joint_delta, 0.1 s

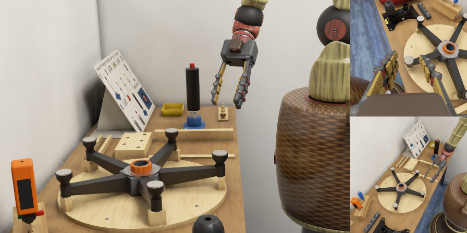R joints 17 -9 35 137 -112 -51 22, 319 123 246, 12 71 -69, 99 -16 1, 51. Torso joints 244. Base. Camera 87 1429 582, 27 -92 -28, -96 -27 -4

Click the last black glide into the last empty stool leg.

R515505498492475490510500 B500500500
